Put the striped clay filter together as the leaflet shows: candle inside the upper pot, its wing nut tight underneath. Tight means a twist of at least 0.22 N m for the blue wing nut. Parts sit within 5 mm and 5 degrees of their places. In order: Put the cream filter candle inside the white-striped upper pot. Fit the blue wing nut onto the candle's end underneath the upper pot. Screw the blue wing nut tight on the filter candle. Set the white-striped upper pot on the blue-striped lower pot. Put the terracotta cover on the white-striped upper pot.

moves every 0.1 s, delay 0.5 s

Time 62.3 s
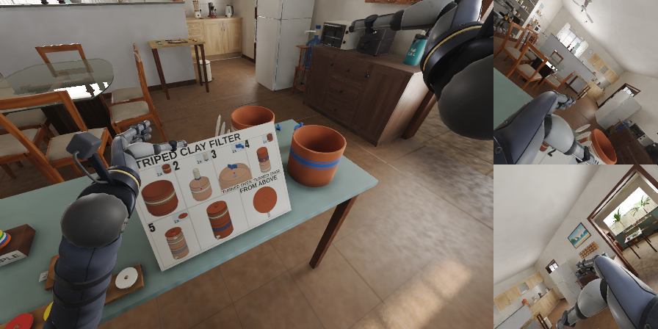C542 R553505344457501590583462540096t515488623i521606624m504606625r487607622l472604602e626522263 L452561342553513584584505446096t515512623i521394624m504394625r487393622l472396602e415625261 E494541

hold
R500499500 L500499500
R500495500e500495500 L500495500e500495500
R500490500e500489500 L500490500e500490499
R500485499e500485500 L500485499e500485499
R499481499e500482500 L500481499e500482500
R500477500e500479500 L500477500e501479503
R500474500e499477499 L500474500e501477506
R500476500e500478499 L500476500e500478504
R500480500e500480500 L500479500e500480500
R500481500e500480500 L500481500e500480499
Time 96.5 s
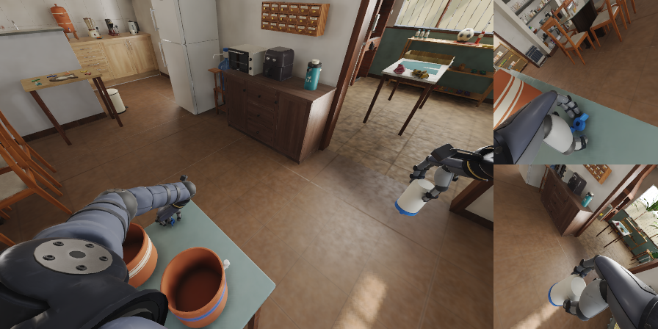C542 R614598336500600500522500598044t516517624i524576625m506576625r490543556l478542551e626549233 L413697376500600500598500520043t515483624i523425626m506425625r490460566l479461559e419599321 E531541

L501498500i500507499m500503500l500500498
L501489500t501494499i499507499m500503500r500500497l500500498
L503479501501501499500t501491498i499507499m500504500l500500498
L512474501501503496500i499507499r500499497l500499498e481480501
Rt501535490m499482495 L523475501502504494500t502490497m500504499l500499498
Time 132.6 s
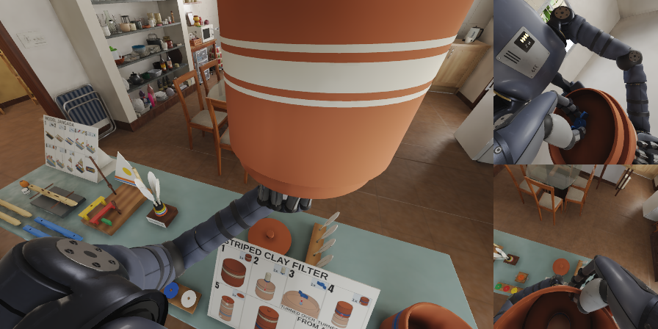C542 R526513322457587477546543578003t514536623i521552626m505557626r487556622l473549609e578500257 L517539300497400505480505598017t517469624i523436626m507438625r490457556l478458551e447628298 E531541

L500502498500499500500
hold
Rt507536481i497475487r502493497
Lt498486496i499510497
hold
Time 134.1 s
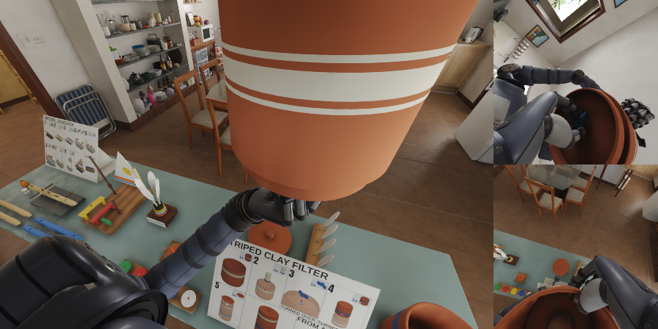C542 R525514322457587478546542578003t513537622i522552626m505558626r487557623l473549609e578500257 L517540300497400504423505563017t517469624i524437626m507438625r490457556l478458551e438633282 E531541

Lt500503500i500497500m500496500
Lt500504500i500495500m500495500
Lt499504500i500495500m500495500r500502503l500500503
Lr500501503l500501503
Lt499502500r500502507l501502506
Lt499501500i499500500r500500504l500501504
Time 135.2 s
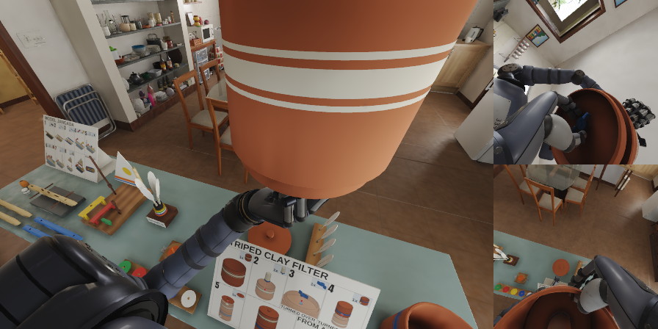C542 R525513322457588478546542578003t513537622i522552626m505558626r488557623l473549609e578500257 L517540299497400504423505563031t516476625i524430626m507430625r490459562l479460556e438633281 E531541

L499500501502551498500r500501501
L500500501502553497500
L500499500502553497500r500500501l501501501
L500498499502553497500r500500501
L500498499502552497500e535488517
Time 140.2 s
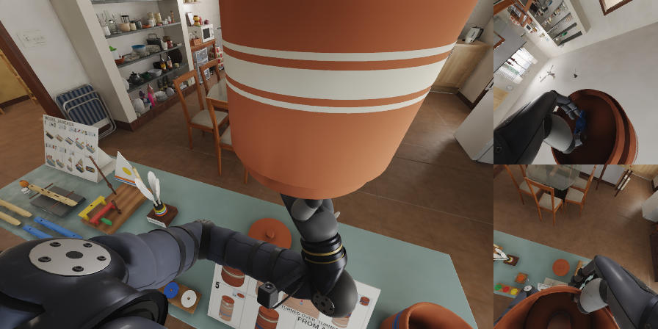C542 R526513322457588478546542578003t513537622i522552626m505558626r488557623l473549609e578500257 L518540300496400505536494407031t515477624i524431625m507430625r490460566l479461560e471618311 E531541

L496499498498450502500
L497499498499450502500e486501505
L498499498499450502500
L498499497499450502500t499499500
L498500497499450502500t499498500e471505500
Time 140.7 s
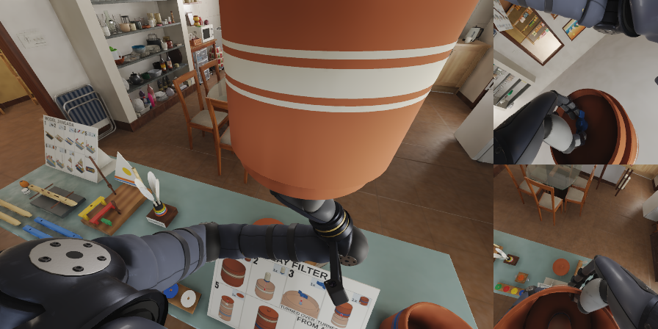C542 R525513322457587478546543578003t513537622i522552626m505558626r488557623l473549609e578500257 L517540301497400504596496473032t515477624i524430625m507430625r490460566l479461560e474618309 E531541

L498500497499450502500i500500499
L498499497499451502500
L498499496499451502500i500501499
L499499496498450503500e461510484
L499499496498450503500t498498500e462510479
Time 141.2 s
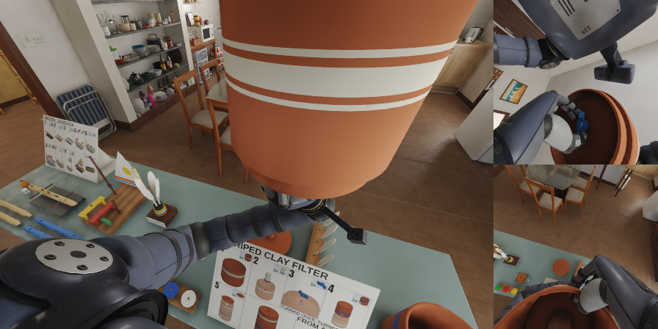C542 R525513322457587478546543578003t513537622i522552626m505558626r488557623l473549609e578500257 L516540300497400505571501570032t516477624i524430626m507430625r490460566l479461560e463620310 E531541

L500500496499450502500e466512472
L500501496499455502500t498498500
L499508496499479501500
L499514497500504500500
L501511499500509500500
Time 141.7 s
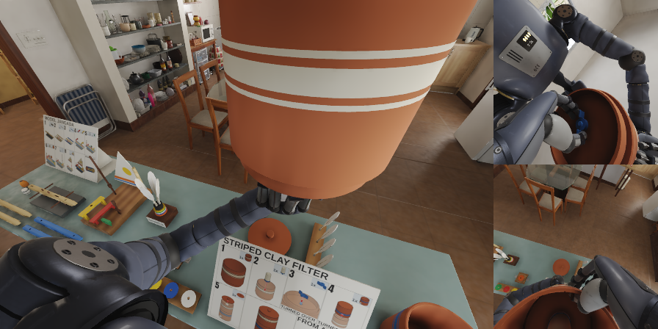C542 R525513322457587478546543578003t513537622i522552626m505558626r488557623l473549609e578500257 L516540300497400505484505599032t516477624i524430625m507430625r490460566l479461560e444625302 E531541

hold
Lt501501500
hold
hold
L499499497
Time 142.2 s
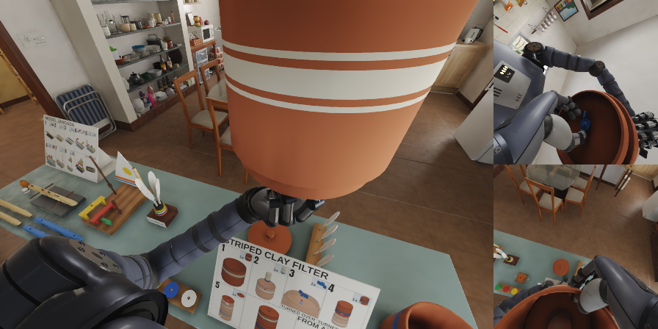C542 R526513322457587478546542578003t513537622i522552626m505558626r488557623l473549609e578500257 L516544299497400504454505589030t514475625i524430625m507430625r490460566l479461560e437628294 E531541

L499499497
L500499497
hold
hold
hold
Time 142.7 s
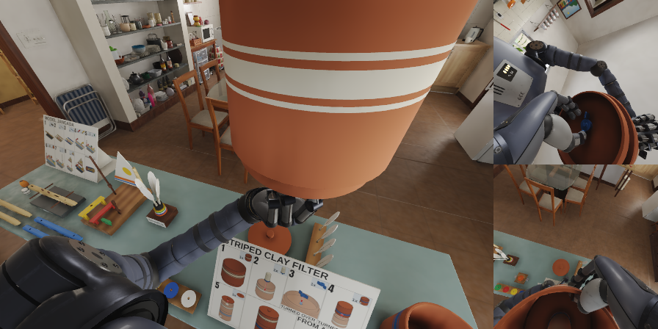C542 R526513322457588478546542578003t513537622i522552626m505558626r488557623l473549609e578500257 L516544299497400505455506589031t515476625i524430625m507430625r490460566l479461560e437628294 E531541

L500500499501508500500
L501501501501518499500
L501501502501532499500
L501500501501544498500
L500500500502549497500
L500500500502550497500e536487521
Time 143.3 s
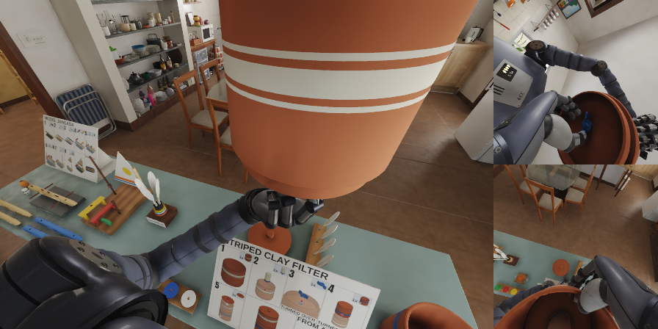C542 R526513322457588478546542578003t513537622i522552626m505558626r488557623l473549609e578500257 L516544299497400505456506590031t515476625i524430625m507430625r490460566l479461560e438628295 E531541

L501499499502550498500
L501498499502550498500
L500499499501550497500
L501499499501550497500e529494503
L501499499501550498500
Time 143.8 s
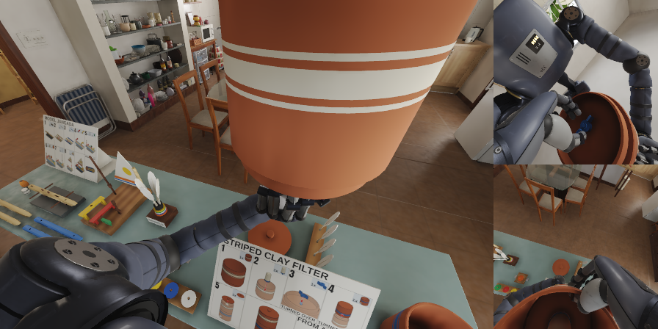C542 R525513322457588478546542578003t513537622i522552626m505558626r488557623l473549609e578500256 L516545300497400504527503596031t515476625i524431625m507430625r490460566l479461560e453623307 E531541

L501499499501550498500
L501499498501550498500e514497498
L501499497501550497500
L501500497501550498500e503504492
L501500497502550498500e497509489
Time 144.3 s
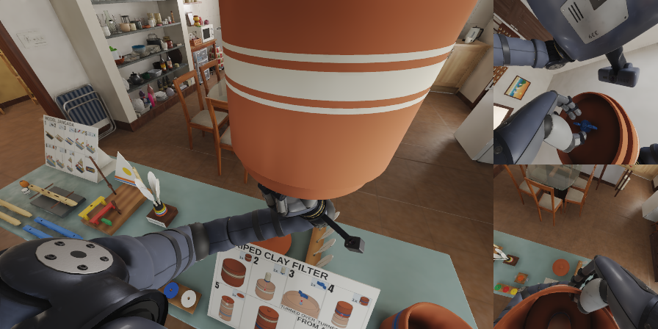C542 R526513322457588478546542578003t513537622i522552626m505558626r488557623l473549609e578500257 L517545301497400504594498534031t515476625i524431625m507430625r490460566l479461560e470618310 E531541

L500499497502550498500
L500498497501548498500
L500491498501534498500
L499485499501516499500e500494508
L499488500500487501500e508495503
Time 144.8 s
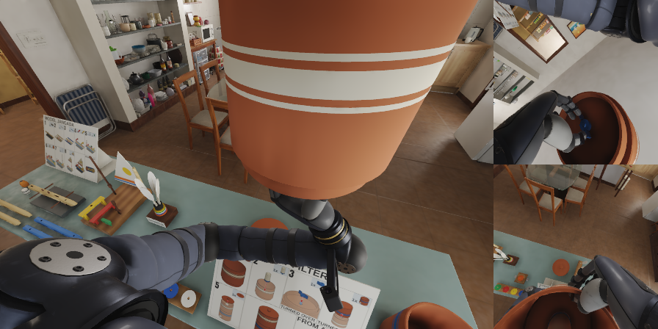C542 R525513322457588478546542578003t513537622i522552626m505558626r488557623l473549609e578500257 L518545301497400504582495443031t515476625i524431625m507430625r490460566l479461560e473620307 E531541

L499495500499462502500e513498497
L499499499499451502500e513500495
L499500499498449502500i500500501
L498500499498450502500e503499500
L496500499499450502500
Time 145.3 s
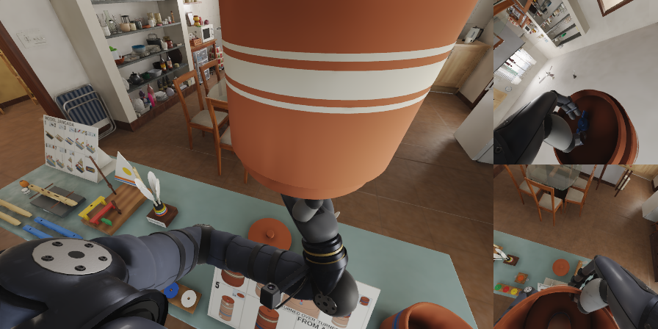C542 R526513322457588478546542578003t513537622i522552626m505558626r488557623l473549609e578500257 L519541300496400504534495406031t515476625i524431625m507430625r490460566l479461560e471619309 E531541

L496499498499450502500
L497499498499450502500e487501504
L498500498499450502500
L498500497499450502500
L498499497499450502500e472506500
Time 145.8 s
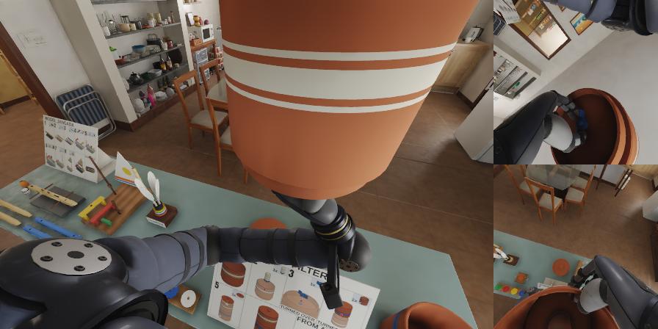C542 R525513322457587478546543578003t513537622i522552626m505558626r488557623l473549609e578500257 L518540301497400505596496473031t515476625i523430626m507430625r490460566l479461560e474619308 E531541

L498499497499450502500t499499499i501499499
L498499496499450502500
L498500496498450502500t499498499e463509488
L499500496499450502500
L500500496499451503500i500499500m499501500
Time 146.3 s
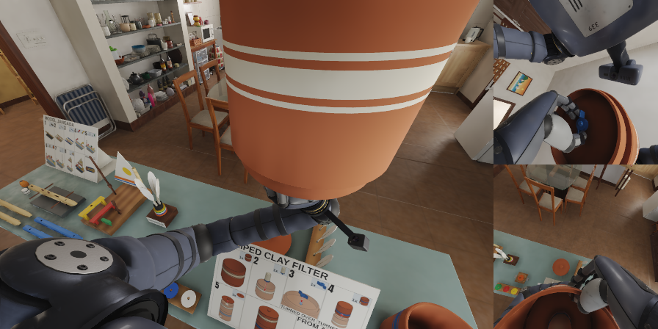C542 R525513322457587478546543578003t513537622i522552626m505558626r488557623l473549609e578500257 L517540300497400504578500563032t515477625i523430626m507430625r490460566l479461560e464621309 E531541

L500500496499451503500t500494499i499502500m499503499r500500499l500500499
L500501496499455502500t500489498i499505499m499506498r500500497l500500497
L500508497499479501500t501486497i499506499m500506498
L500514497500507500500t500490498r500500497l501500497
L500511499501531499500t498506501i500497501m501495501r500500502l500500502
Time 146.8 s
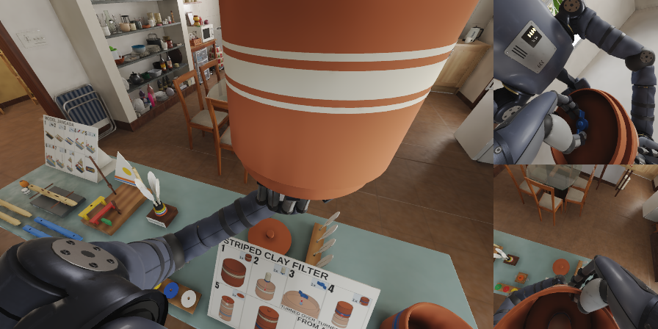C542 R525513322457587478546542578003t513537622i522552626m505558626r488557623l473549609e578500257 L517540300497400505503504600032t515477624i524430625m507430625r490460566l479461560e449625304 E531541

L500504501501546498500r500500502l500500502
L501500502501552497500t499510502i501496501m500494502l500500503e534486533
L501499501502554497500r500500501
L500498499502554497500
L500498498502553497500
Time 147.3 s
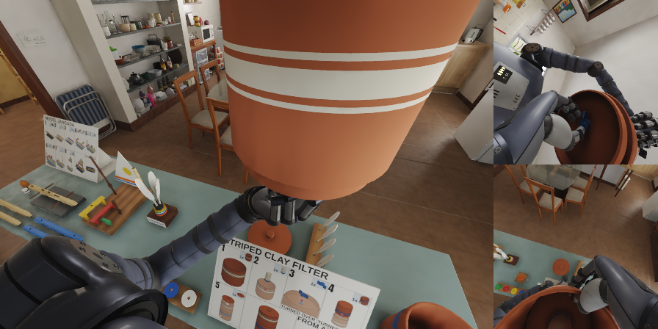C542 R526513322457588478546542578003t513537622i522552626m505558626r488557623l473549609e578500257 L517544299497400504453505588016t517466622i523435624m506437623r490460563l479461557e439630293 E531541

L501498499502553497500
L501499500501553497500e532491505
L501499499501553497500
L501499499501553498500
L501499499502553498500
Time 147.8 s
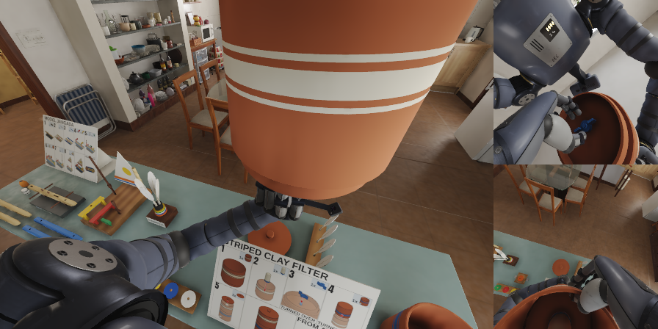C542 R526513322457588478546542578003t513537622i522552626m505558626r488557623l473549609e578500256 L517545300497400504552502585031t515476624i524431625m506430625r490460566l479461560e459622308 E531541

L501499498501553497500e511498499
L501499497501553497500
L501499497502552498500
L501500497502552498500e492499504
L501498497501550498500
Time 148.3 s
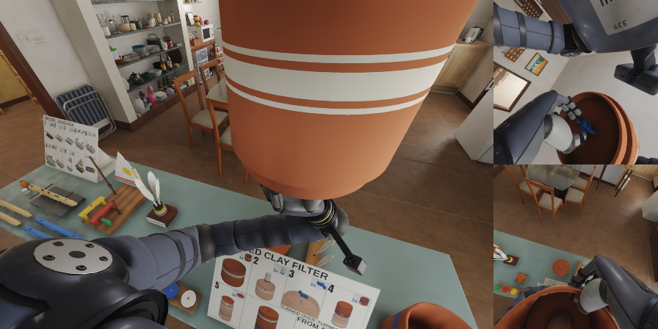C542 R525513322457588478546542578003t513537622i522552626m505558626r488557623l473549609e578500257 L517545301497400504600498502031t515477624i524431625m506430626r490460566l479461560e472619308 E531541

L500491498501536499500
L499485499501516499500
L498488499500487501500e509495502
L499495499499462502500e513498498
L500499500498451502500e512499496
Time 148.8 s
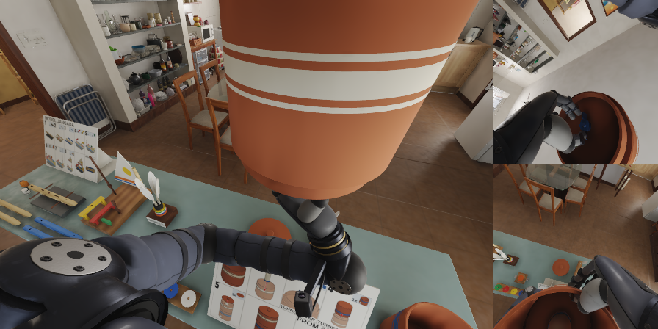C542 R525513322457588478546542578003t513537622i522552626m505558626r488557623l473549609e578500257 L518545300497400504563495423031t515477624i524431625m506430626r490460566l479461560e472618309 E531541

L499500500498449502500
L497500499499450502500t500499500
L496500498499450502500e496500503
L496499498499450502500e491500505
L497499498499450502500e486501504
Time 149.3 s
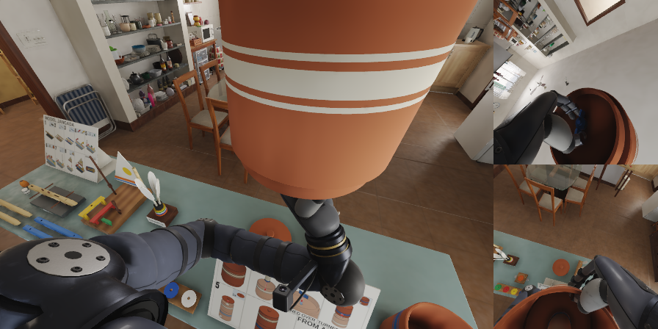C542 R525513322457588478546542578003t513537622i522552626m505558626r488557623l473549609e578500257 L518540301497400504558495419032t515477624i524430625m506430625r490460566l479461560e474617311 E531541

L498499498499450502500
L498500497499450502500
L498500497499450502500e471506500
L498499497499450502500
L498499496499450502500t499499500i500500501
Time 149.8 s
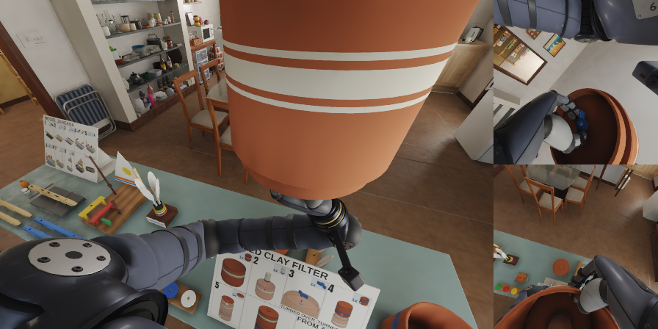C542 R525513322457587478546543578003t513537622i522552626m505558626r488557623l473549609e578500257 L517540301497400504600497501031t515477624i524430625m506430626r490460566l479461560e473617311 E531541

L498500496499450502500e463508489
L499500496499450502500e462509485
L500499496499451502500t499498500e463511478
L500499496498451502500e467512472
L500501496498455502500
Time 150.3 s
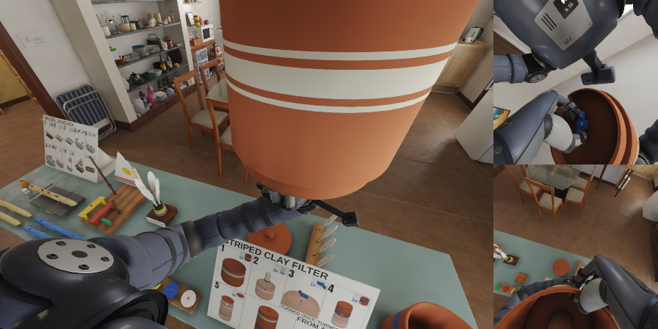C542 R526513322457587478546543578003t513537622i522552626m505558626r488557623l473549609e578500257 L517540300497400505549503587032t516477624i524430625m506430626r490460566l479461560e455621309 E531541

L500508497500479502500i500500499
L499514498500504500500t498498499
L500511499500509500500
L501504500500504500500t500500499
Lt501501500
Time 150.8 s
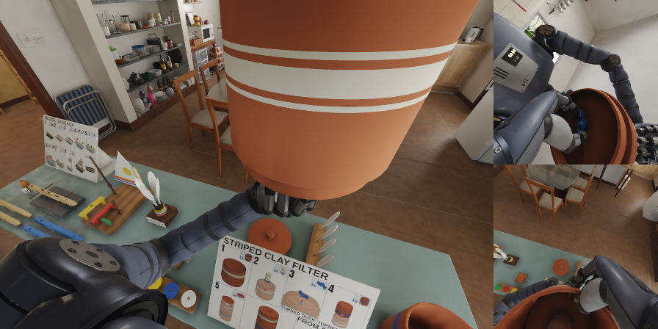C542 R525513322457587478546543578003t513537622i522552626m505558626r488557623l473549609e578500257 L517540299496400505466506594032t516477625i524430626m506430626r490460566l479461560e440626300 E531541

hold
L499499497500504500500
L499499498501522499500
L500499500501542498500
L501499502501551498500
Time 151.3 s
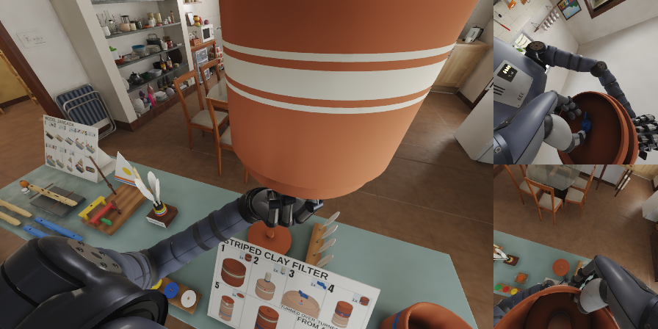C542 R526513322457587478546542578003t513537622i522552626m505558626r488557623l473549609e578500257 L517545299497400504455505589030t514475624i524430625m506430626r490460566l479461560e436627296 E531541

L501500502502553497500
L501499500502553497500e540488519
L500499499502553497500
L500499498501553497500
L500499498501552497500e533492504
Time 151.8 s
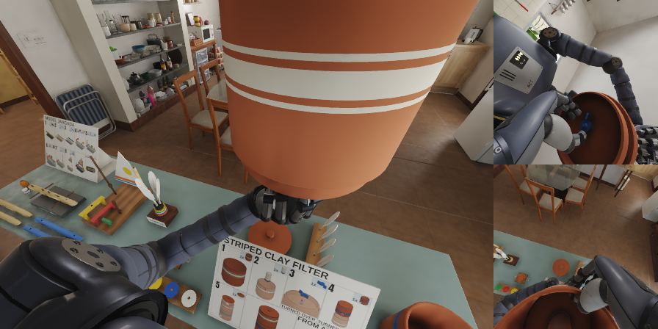C542 R525513322457588478546542578003t513537622i522552626m505558626r488557623l473549609e578500257 L517544300497400505496505600031t515476624i524430625m506430626r490460566l479461560e447624305 E531541

L501499499501552497500
L502499500502553498500
L502499499502553498500e517496499
L501499498501552497500
L501499498501552498500e505507489
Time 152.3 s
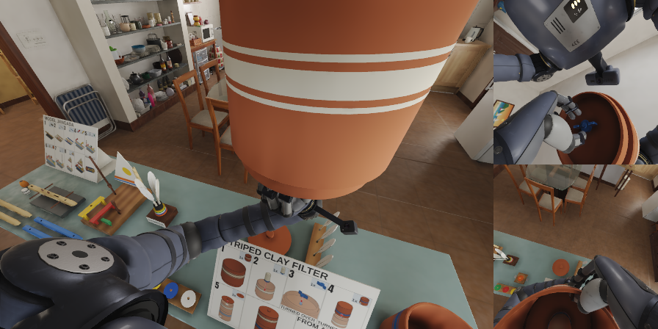C542 R525513322457588478546542578003t513537622i522552626m505558626r488557623l473549609e578500257 L517545301497400504582500557031t515476624i524430625m506430626r490460566l479461560e466619311 E531541

L501500497501553498500
L500500496501553498500
L500498497502549498500
L500491499501535498500
L499485499500516499500
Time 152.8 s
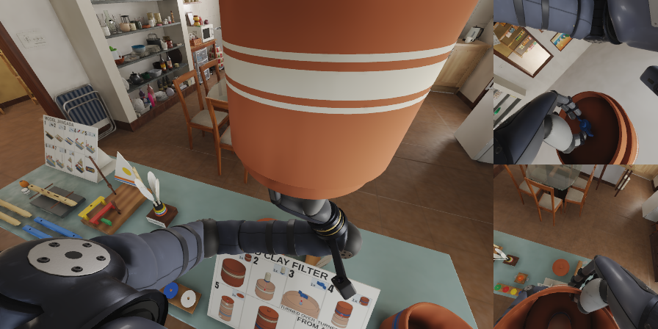C542 R525513322457587478546542578003t513537622i522552626m505558626r488557623l473549609e578500257 L518544301497400504593495462031t515476624i524430625m506430626r490460566l479461560e474618309 E531541

L499488499500487501500e508496502
L499495500499462502500e513497498
L499499500499452502500e512499497
L499500499499450502500
L498500499498449502500
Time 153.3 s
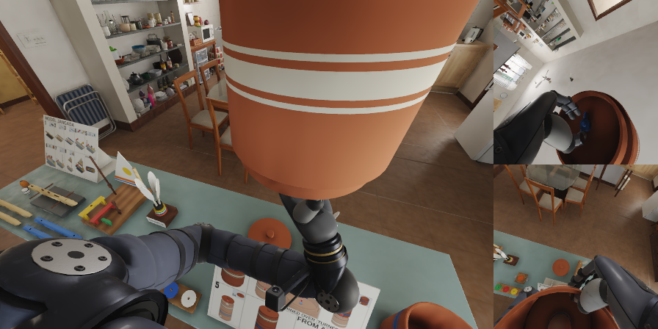C542 R526513322457588478546542578003t513537622i522552626m505558626r488557623l473549609e578500257 L519542301496400505535494407031t515476624i524430625m506430626r490460566l479461560e471619310 E531541

L497499499498450502500e497498503
L496499498499450502500
L497500498499450502500t499499500
L498500498499450502500
L498499497499450502500e476504503
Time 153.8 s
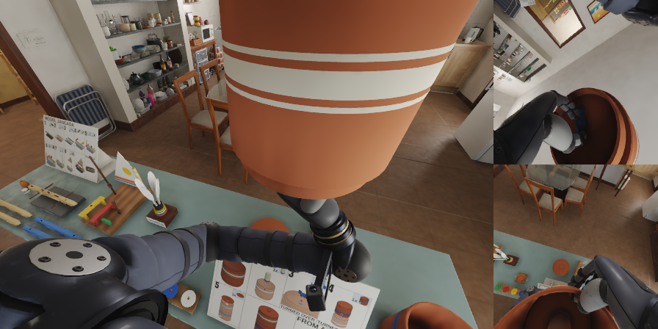C542 R525513322457587478546542578003t513537622i522552626m505558626r488557623l473549609e578500257 L518540301497400504589495455032t516477624i524430625m506430626r490460566l479461560e475618309 E531541

L498499497499450502500
L498500497499450502500
L498500497498450502500t499499500i500500501e464508493
L498499496498450502500
L499499496499450503500
